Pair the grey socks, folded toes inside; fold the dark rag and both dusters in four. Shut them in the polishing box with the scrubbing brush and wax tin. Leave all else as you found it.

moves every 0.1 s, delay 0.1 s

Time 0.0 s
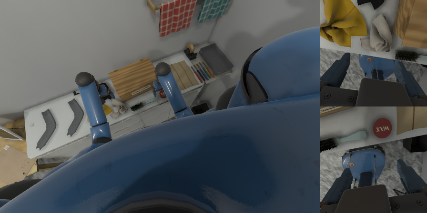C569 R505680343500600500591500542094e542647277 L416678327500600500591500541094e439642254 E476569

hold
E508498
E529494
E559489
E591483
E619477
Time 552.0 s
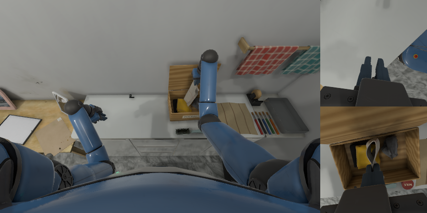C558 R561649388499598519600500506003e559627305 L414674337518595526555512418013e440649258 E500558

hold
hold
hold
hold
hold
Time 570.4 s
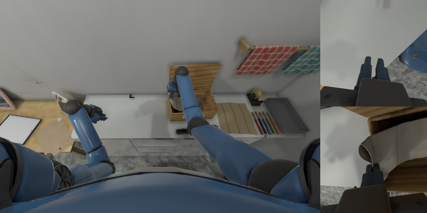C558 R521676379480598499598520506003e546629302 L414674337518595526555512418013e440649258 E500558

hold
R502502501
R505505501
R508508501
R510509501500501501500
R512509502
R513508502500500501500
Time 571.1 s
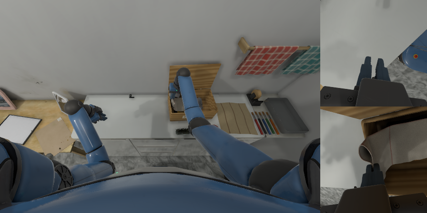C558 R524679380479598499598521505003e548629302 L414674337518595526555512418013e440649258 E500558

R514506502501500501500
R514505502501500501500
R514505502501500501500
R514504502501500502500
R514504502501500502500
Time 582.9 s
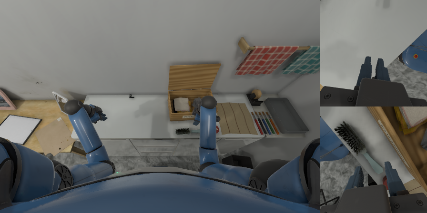C558 R562684336500600505535495594046e557650257 L414674337518595526555512418013e440649258 E500558

R500520490497484499500
R500521492497483500500
R501520494498484500500
R501517496498488499500
R500512497499492499500
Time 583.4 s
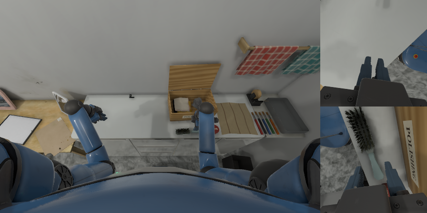C558 R562695331500600500505500600046e557650253 L414674337518595526555512418013e440649259 E500558

R500506499500495500500
hold
R500499500
hold
hold
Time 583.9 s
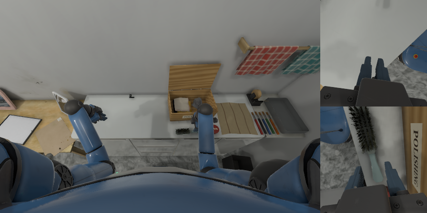C558 R562697331500600500499500600046e557650252 L414674337518595526555512418013e440649259 E500558

hold
R501503500500500500491
R501508500
R502513499500499500500
R503516499500498500500
R503518499500497500500
R502518500500497500500
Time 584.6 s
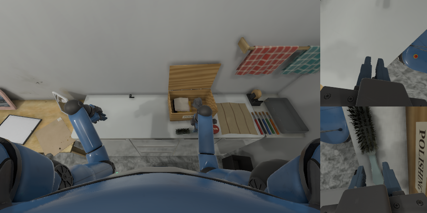C558 R563703331500600500497500600037e557650251 L414674337518595526555512418013e440649259 E500558

R502518500
R502517500500499500500
R501518499
R501517500
R501513500
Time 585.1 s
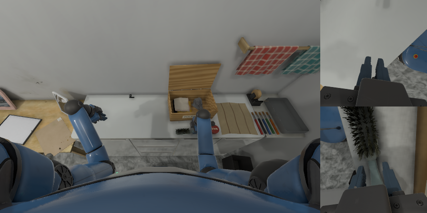C558 R564713330500600499494501600037e557650251 L414674337518595526555512418013e440649259 E500558

R500509500
R500505500
hold
hold
R500499499500499500493
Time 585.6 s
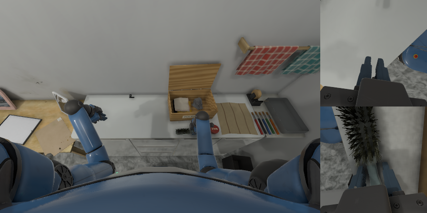C558 R564718331500600499494501600037e557650252 L414674337518595526555512418013e440649259 E500558

hold
R500500500
hold
R500500500500500500493
hold
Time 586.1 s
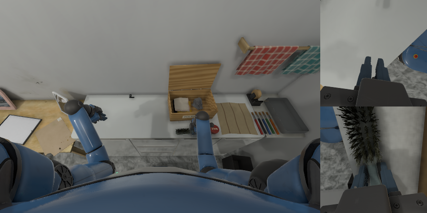C558 R564717331500600499493501600024e557650252 L414674337518595526555512418013e440649259 E500558

R500500500500500500493
hold
R500500500500501500493
R500500500500501500504
hold
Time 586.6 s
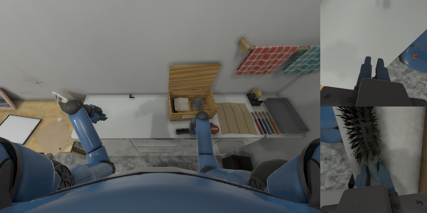C558 R564717331500600499494501600023e557650252 L414674337518595526555512418013e440649259 E500558

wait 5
R500494500501499500492
R500488500
R500480500501500500500
R500475500501500500500
R501472500502500500500
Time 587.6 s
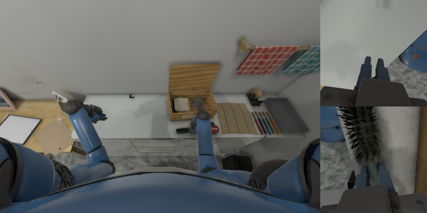C558 R564713331500600501493499600023e557650250 L414674337518595526555512418013e440649258 E500558

R501472500502500500500
R501472501502500500500
R501473503502500500500
R501473505503500500500
R501473505503500500500
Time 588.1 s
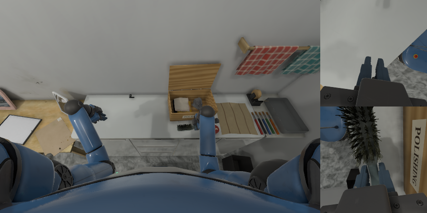C558 R565697331500600505493495600023e557651250 L414674337518595526555512418013e440649259 E500558

R501473506503500500500
R501474508503500500500
R502477514502500500500
R503481519501500500500
R503485523501500500500
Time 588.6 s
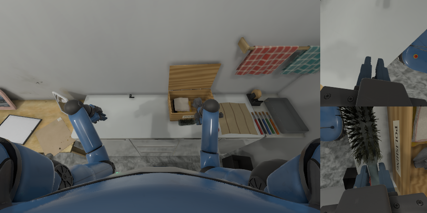C558 R566683336500599511493490599023e557650255 L414674337518595526555512418013e440649259 E500558

R503489526
R502493527501500500500
R502495527
R501497527
R501499527499501501500
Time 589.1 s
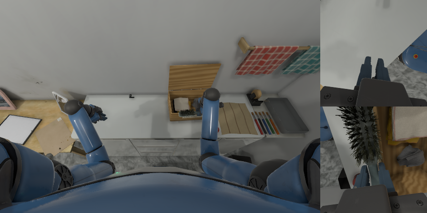C558 R567678350501599512493488599023e559647268 L414674337518595526555512418013e440649258 E500558

R500500527498501501500
R500501527498500500500
R500501527
R501501526499500500500
R501502526498500500500
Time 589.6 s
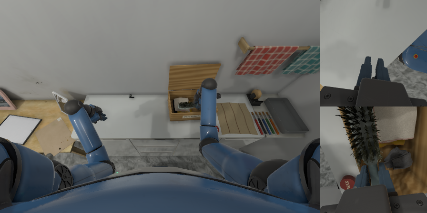C558 R567678365500600509494491599023e560642283 L414674337518595526555512418013e440649258 E500558

R500503526498500500500
R500505526498500500500
R500508525497500500500
R500513520
R500519515498500500500
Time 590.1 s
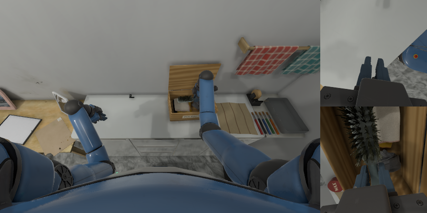C558 R567681379500600503494497600023e561632298 L414674337518595526555512418013e440649258 E500558

R500524510
R499524507499500500500
R499520503
R500513501
R500506500
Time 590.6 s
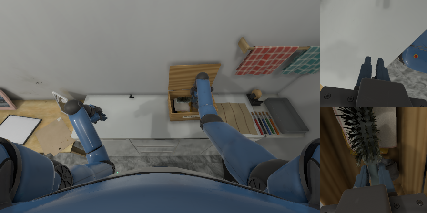C558 R567693385500600500494500600023e561626305 L414674337518595526555512418013e440649258 E500558

hold
hold
hold
R499501500
R499503500
R498505500
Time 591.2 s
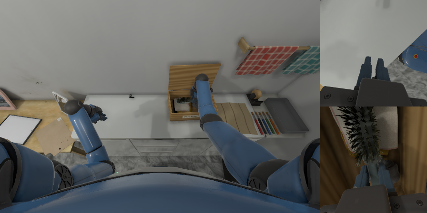C558 R567695385500600501494499600023e561626306 L414674337518595526555512418013e440649259 E500558

R498507500499501500500
R497507500
R497507499
R497508499
R498507499500500501500
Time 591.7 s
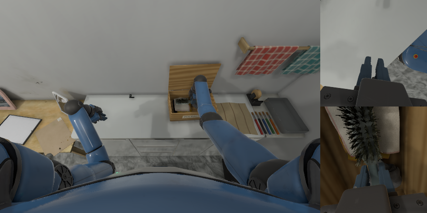C558 R566699385500600500495500600023e560625307 L414674337518595526555512418013e440649258 E500558

R498505500
R499504500
hold
hold
hold
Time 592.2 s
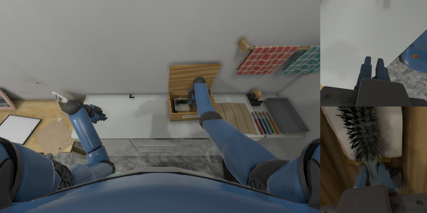C558 R565702385500600500495500600023e560624307 L414674337518595526555512418013e440649258 E500558

R500500500
R500501500
R500502500
R500503500
R500503500
R499502499
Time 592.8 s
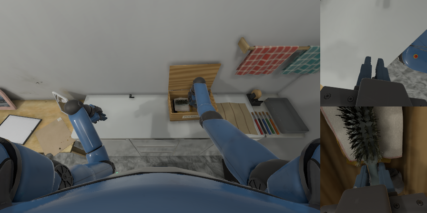C558 R565703385500600500495500600023e560624308 L414674337518595526555512418013e440649258 E500558

R499502499
R500503500
R500503500
R500502500
R500502500
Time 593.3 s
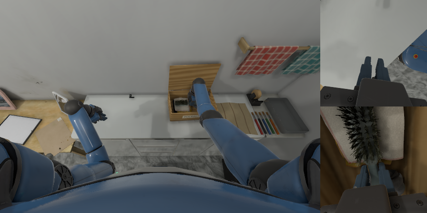C558 R565705385500600500494500600023e560623309 L414674337518595526555512418013e440649258 E500558

R500502500
R500503500
R500503500501500500500
R500502500
R500502499
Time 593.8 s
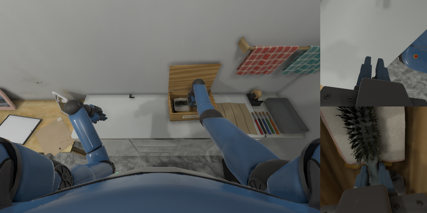C558 R565706385500600500495500600023e560623309 L414674337518595526555512418013e440649258 E500558

R500503499
R500503500500500499500
R500502501
R500501500
hold
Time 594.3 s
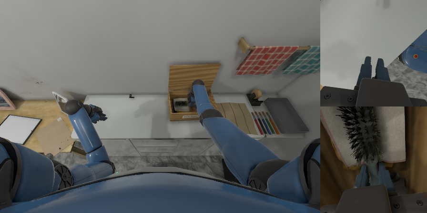C558 R565708385500600500495500600023e560622310 L414674337518595526555512418013e440649259 E500558

hold
hold
hold
hold
R500500500500500500513
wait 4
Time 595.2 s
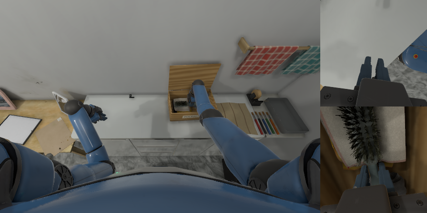C558 R565708385500600500495500600027e560622310 L414674337518595526555512418013e440649258 E500558

hold
hold
hold
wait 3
R500495500
R500489500
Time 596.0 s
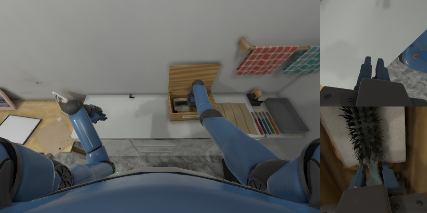C558 R565708385500600500495500600036e560622310 L414674337518595526555512418013e440649258 E500558

R500482500
R500477499
R500475498
R501475499
R502475498500501501500
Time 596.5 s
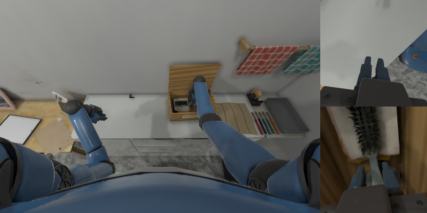C558 R565698385500600501495499600036e560626306 L414674337518595526555512418013e440649259 E500558

R503474497
R505476496500502500500
R506477494501502500500
R508478491501504500500
R510480489502505500500
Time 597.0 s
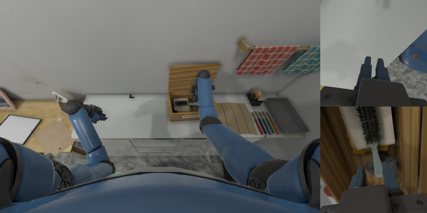C558 R567684383500600502497498600036e561629302 L414674337518595526555512418013e440649258 E500558

R512484486502506500500
R512487484501506500500
R510491487501504500500
R507495491501502500500
R504498495
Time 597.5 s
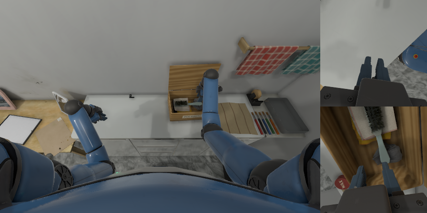C558 R573676376500600505507495600036e563634295 L414674337518595526555512418013e440649259 E500558

hold
hold
hold
R503499496500502501540
R508498490501504501540
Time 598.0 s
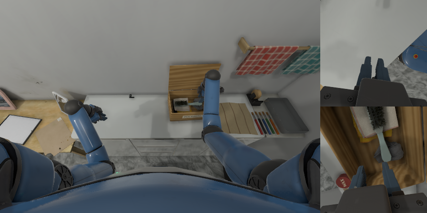C558 R574675375500600505508495600036e563635294 L414674337518595526555512418013e440649258 E500558

R514498484501506500540
R519498480501507500540
R520498478502507501540
R519499476502508501538
R519500476502508500500
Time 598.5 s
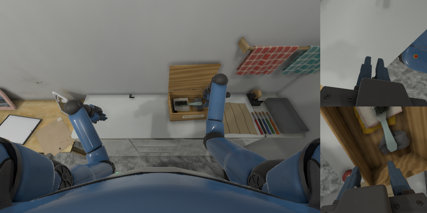C558 R581674366499600508519492598064e566639287 L414674337518595526555512418013e440649259 E500558

R519500477501508500500
R518501477500508501500
R517504476500509501500
R517507475499509501500
R517509476499509500500
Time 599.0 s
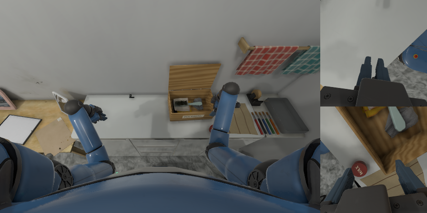C558 R592675353499599510534491593088e567644276 L414674337518595526555512418013e440649258 E500558

R516511477499509500500
R514514477499509501500
R513518480498510501500
R511522484497510500500
R508526487496509500500
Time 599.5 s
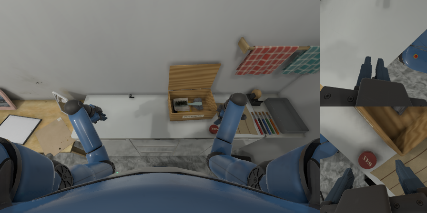C558 R600682340500600508551493586088e567647267 L414674337518595526555512418013e440649259 E500558

R507528490496508500500
R505529492497507500500
R503528494497506500500
R501522497497505500500
R501514499498503500500
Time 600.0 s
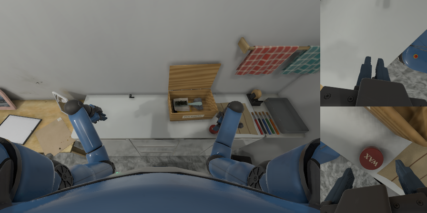C558 R603698335500600501563499578088e567648264 L414674337518595526555512418013e440649258 E500558

R500507499
R500502500
hold
hold
hold
R500503499
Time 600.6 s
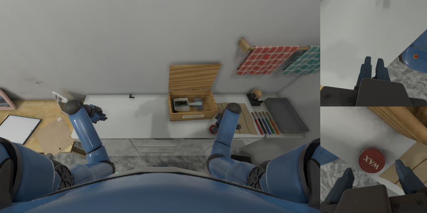C558 R604702335500600500565500576088e567648264 L414674337518595526555512418013e440649259 E500558

R499507499
R499511499501501500500
R500514499
R500516498
R500517499
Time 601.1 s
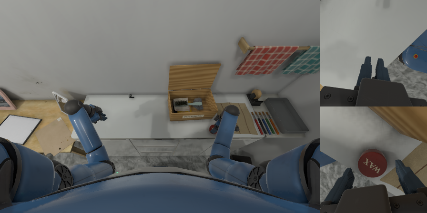C558 R603708334500600500566500576088e567648263 L414674337518595526555512418013e440649259 E500558

R500517500
R500515501
R500512500
R500508500
R500504500
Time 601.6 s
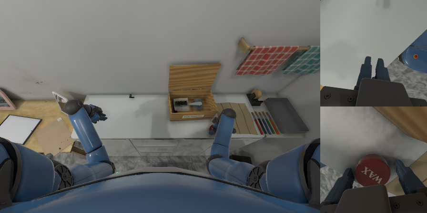C558 R603716334500600500565500576088e567648263 L414674337518595526555512418013e440649258 E500558

hold
hold
R500499500500500500495
hold
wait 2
R500500499500500500495
